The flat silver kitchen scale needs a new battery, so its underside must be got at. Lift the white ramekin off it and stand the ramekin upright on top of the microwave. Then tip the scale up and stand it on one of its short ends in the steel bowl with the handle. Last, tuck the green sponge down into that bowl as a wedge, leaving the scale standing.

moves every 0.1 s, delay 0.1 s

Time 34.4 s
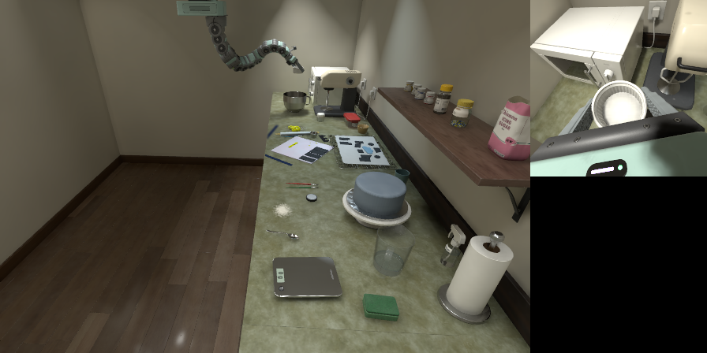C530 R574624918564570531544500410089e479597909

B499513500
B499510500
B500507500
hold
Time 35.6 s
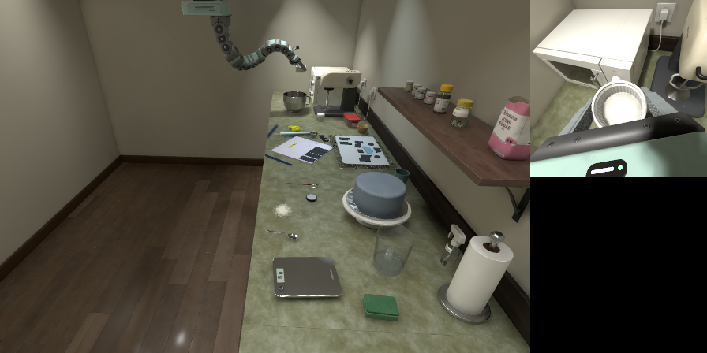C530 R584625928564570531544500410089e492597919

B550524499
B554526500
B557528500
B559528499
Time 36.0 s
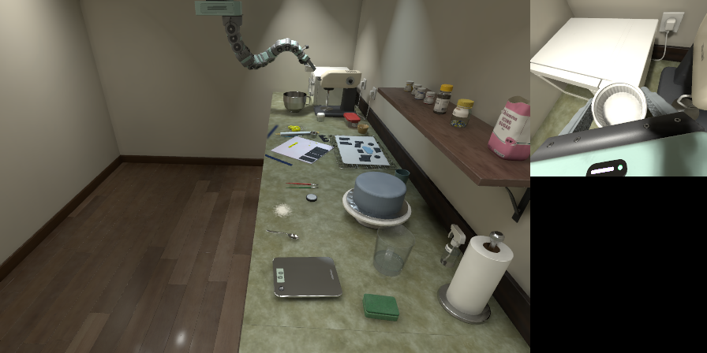C530 R607624938564570531544500410089e517597929

B559528499
B557527500
B553526500
B548523499
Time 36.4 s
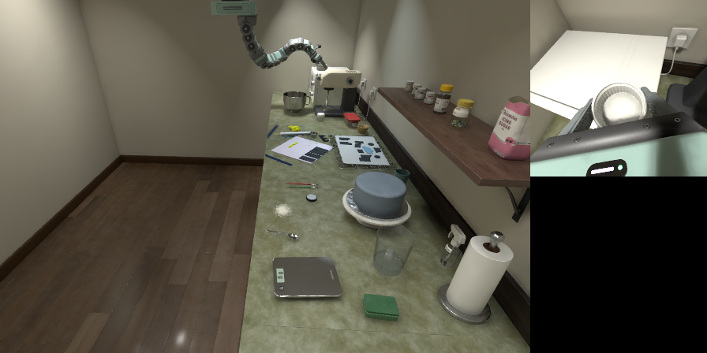C530 R637624950564570531544500410089e543597940

B542520499
B535516500
B527513500
B518509500
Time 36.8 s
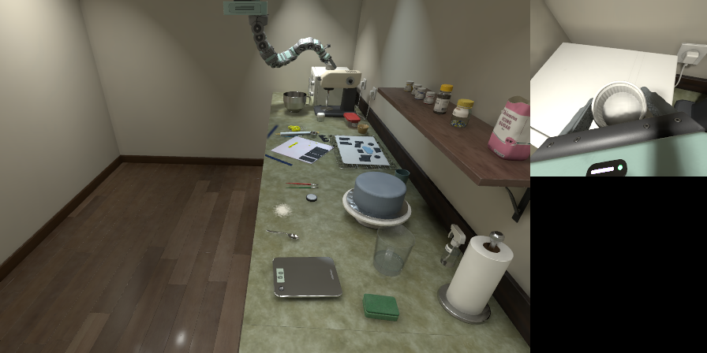C530 R653624955564570531544500410089e560597946

B508504500
hold
hold
hold
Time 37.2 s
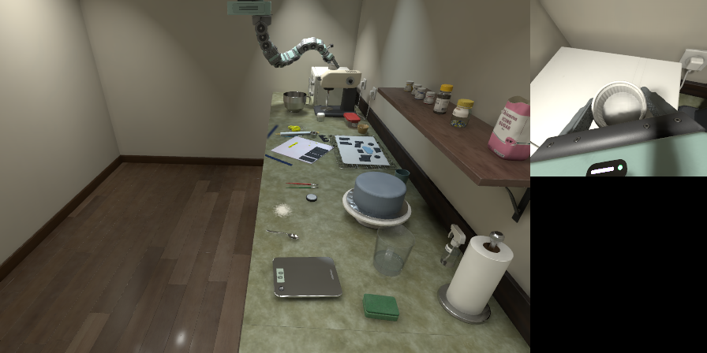C530 R656624957564570531544500410089e562597947

hold
hold
R500501500
R500503500
R500505500
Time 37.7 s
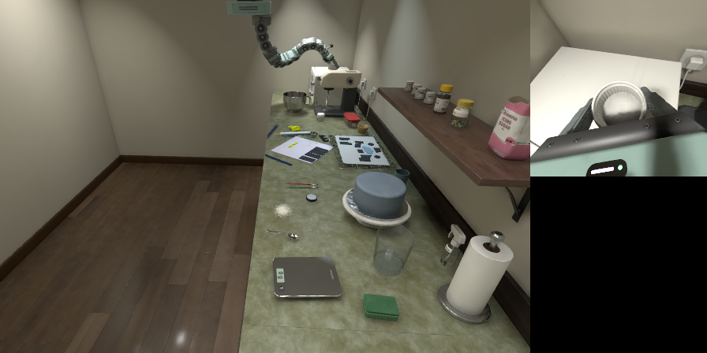C530 R656625957564570531544500410089e562598947

R500505500
R500505500
R500505500
R500505500
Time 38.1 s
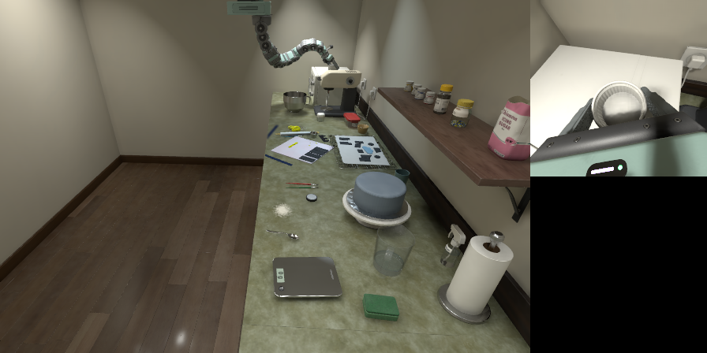C530 R656628957564570531544500410089e561599947

R500505500
R500505500
R500505500
R500504500
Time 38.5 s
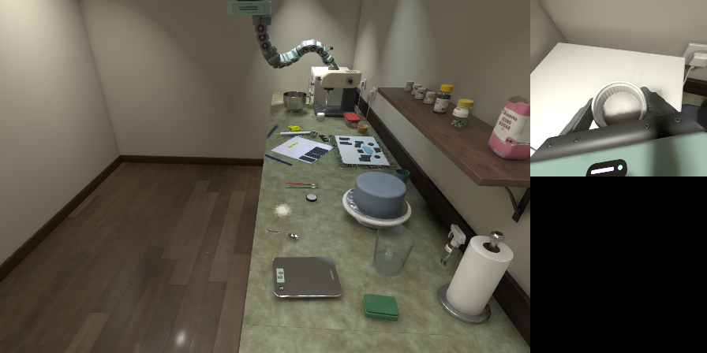C530 R656630957564571531544500410089e561600947

R500504499
R500504499
R500505500
R500505500
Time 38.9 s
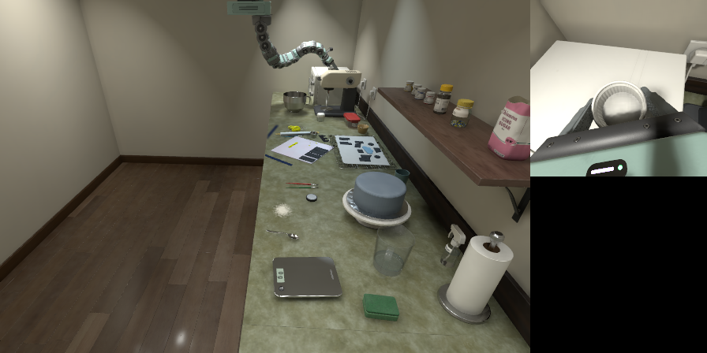C530 R656632957564570531544500410089e560602946

R500505500
R500505500
R500505500
R500500500
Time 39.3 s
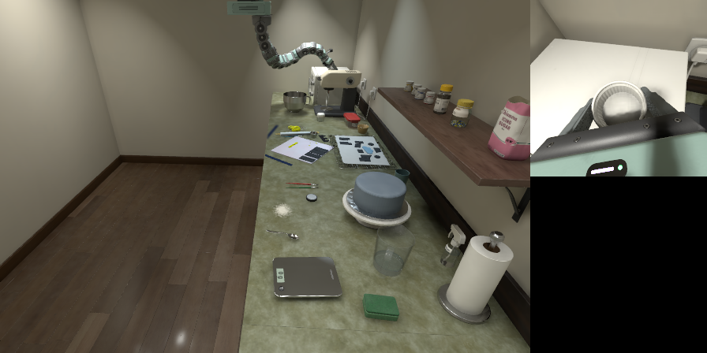C530 R656634957564570531544500410089e560603946

hold
hold
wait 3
R499500500500500500521
hold
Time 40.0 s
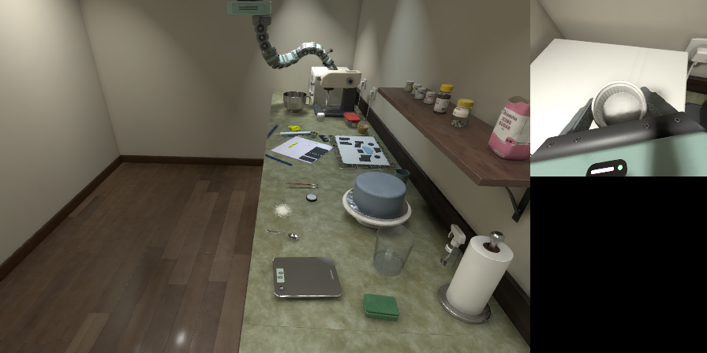C530 R656634957564570531544500410089e559603946

hold
hold
hold
hold
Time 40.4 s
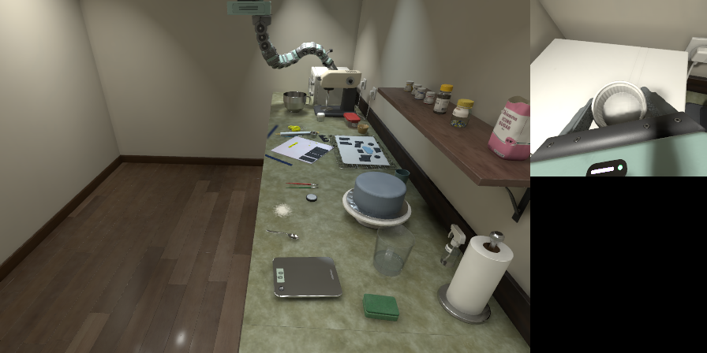C530 R656634957564570531544500410097e559603946

hold
hold
hold
R497496499
R493490496
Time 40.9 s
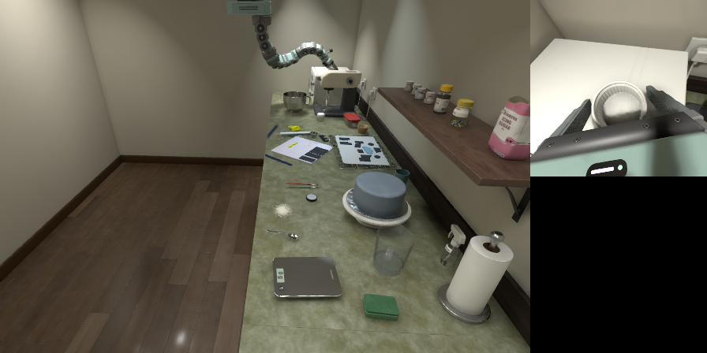C530 R656634957564570531544500410110e559603947

R487483493
R482477490
R479474491
R480473490e494480509
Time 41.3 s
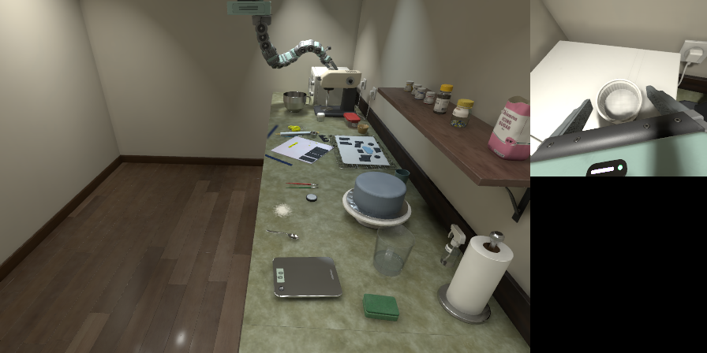C530 R649626953564570531544500410110e556598949

R483478492e495479509
R488485495
R493491497
hold
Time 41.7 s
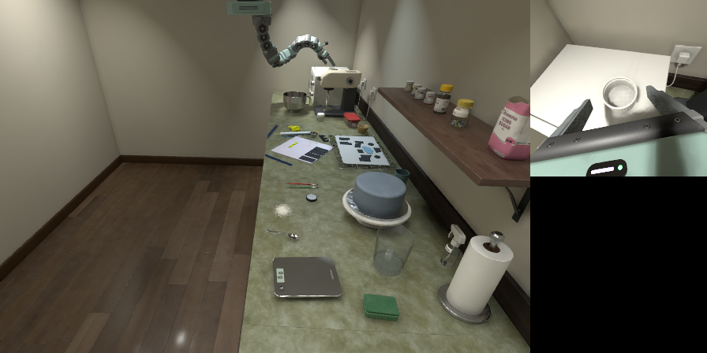C530 R643617950564570531544500410110e555592952

hold
hold
hold
B497499500
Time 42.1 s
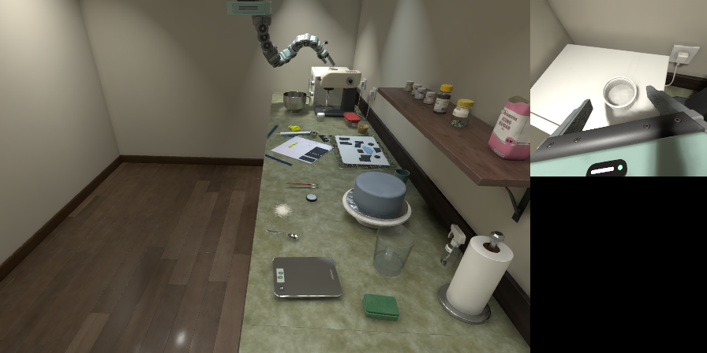C530 R643617950564570531544500410110e555592952

B489495500
B479491500
B468486500
R499500500 B459482500
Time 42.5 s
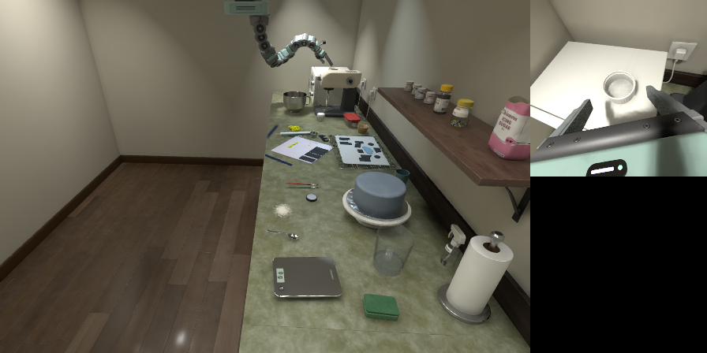C530 R634617947564570531544500410110e546592948

B452479500
B447477500
B444476500
B442475500
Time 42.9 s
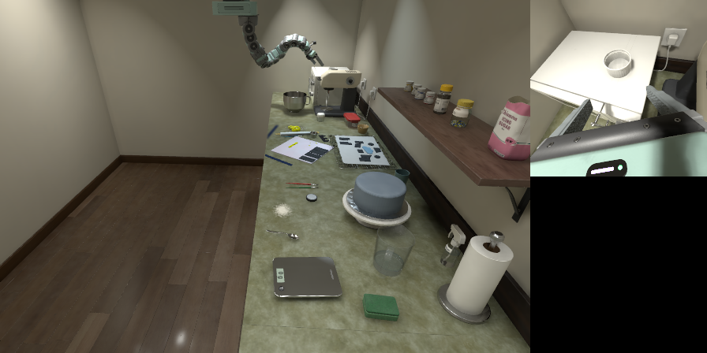C530 R610617938564570531544500410110e522592940

B442475499
B445476499
B450478500
B456481500
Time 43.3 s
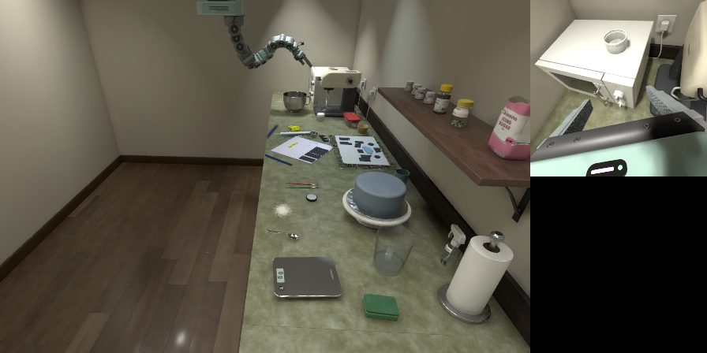C530 R584617929564570531544500410110e497592930

B463484500
B472488500
B483493500
B493497500
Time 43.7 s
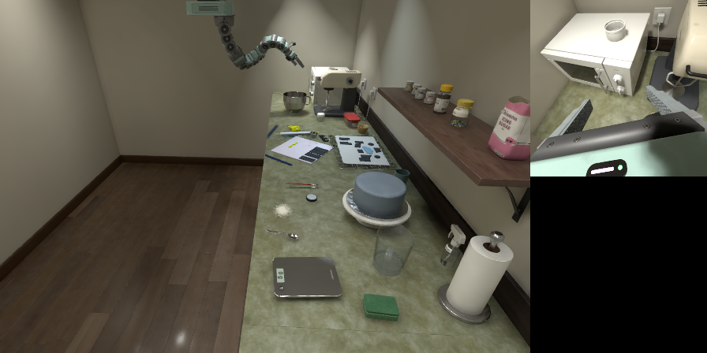C530 R571617924564570531544500410110e484592926

B499497500
B501493500
B500488500
B500482500
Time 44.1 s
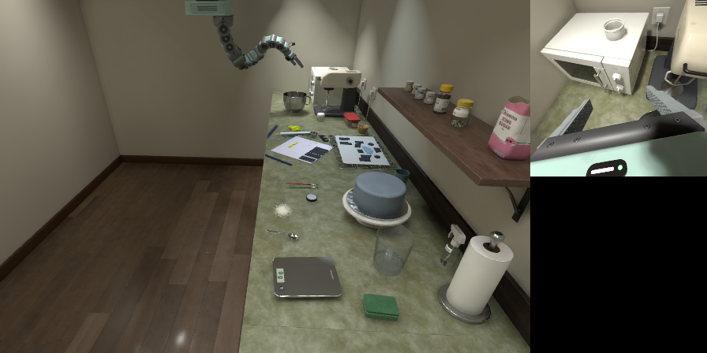C530 R571617921564570531544500410110e483592923

B500476500
B500471500
B499467500
B499462500
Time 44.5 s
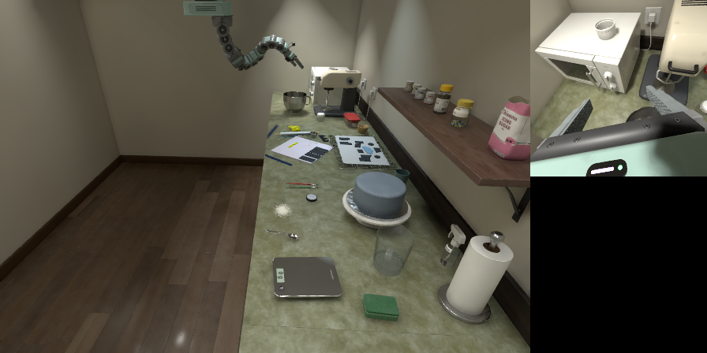C530 R570617909564570531544500410110e482592910

B500458500
B500454500
B500450500
B500446500
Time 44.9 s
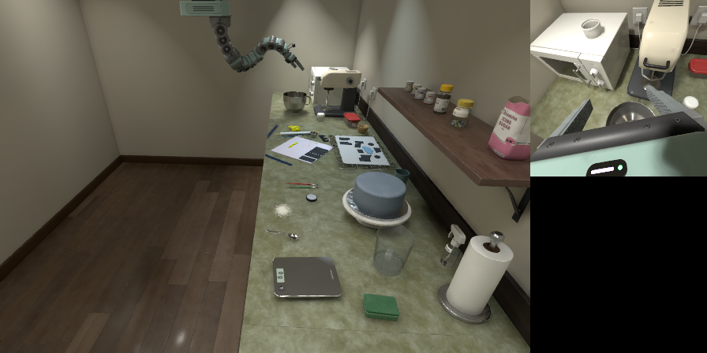C530 R568617888564570531544500410110e481592890

B500442499
B500439499
B500437500
B500434500
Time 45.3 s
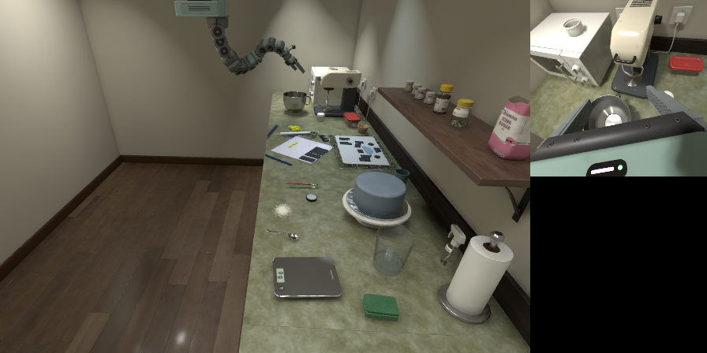C530 R567617861564570531544500410110e479592863

B500432500
B500431500
B500430500
B499428500
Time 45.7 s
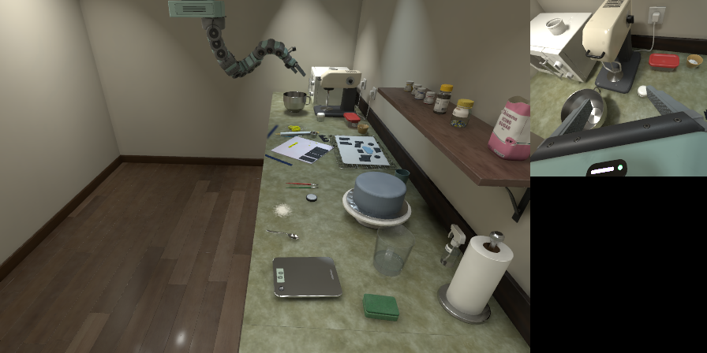C530 R564617826564570531544500410110e477592832

B499428500
B500428499
B500428499
B500429500
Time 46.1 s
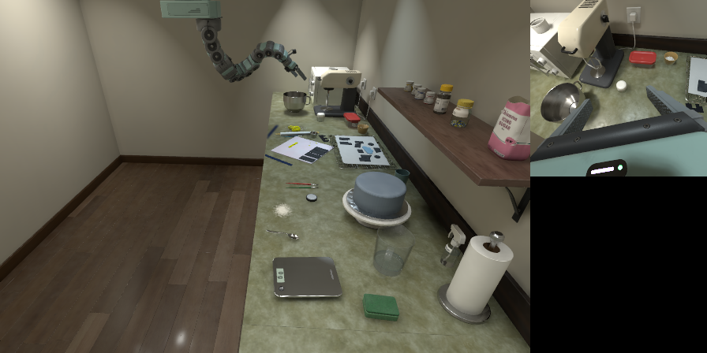C530 R562617793564570531544500410110e475592799

B500431500
B500432500
B500434500
B500436500
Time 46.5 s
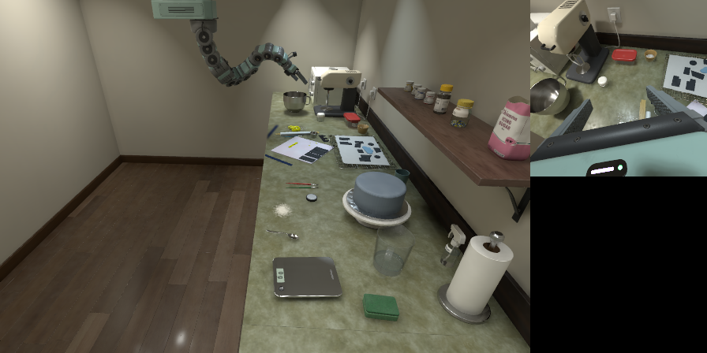C530 R560617763564570531544500410110e473592769

B500439500
B500442500
B500445500
B500448499
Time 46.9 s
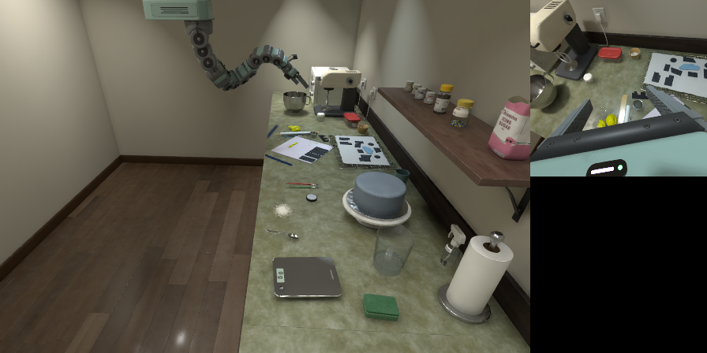C530 R559617740564570531544500410110e471592742

B500452499
B500457500
B500462500
B500466500
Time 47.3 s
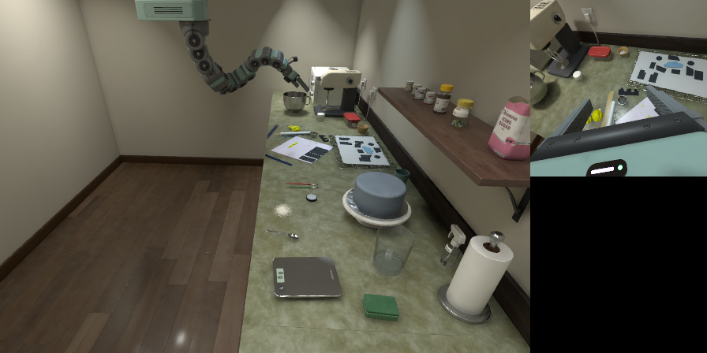C530 R557617720564570531543500410110e470592723

B500471500
B500476500
B500481500
B500486500
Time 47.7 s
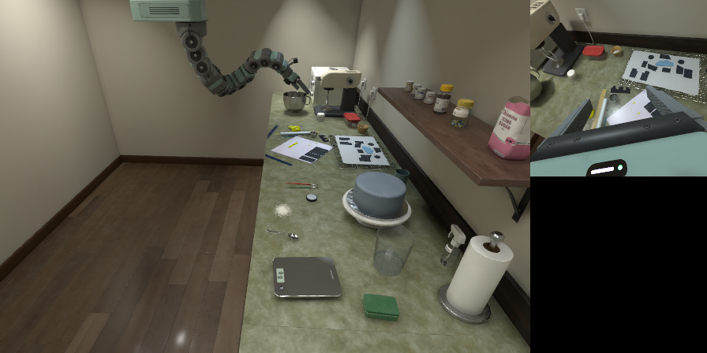C530 R556617709564570531543500410110e469592711

B500492500
B500497500
B500497500
B500492500
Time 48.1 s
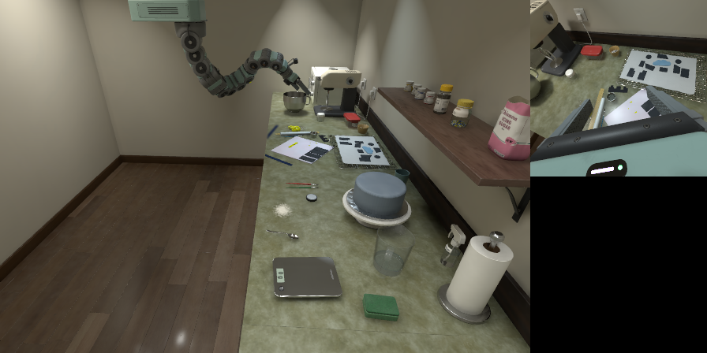C530 R556617707564570531543500410110e469592709

B500486500
B500481500
B500476500
B500471500
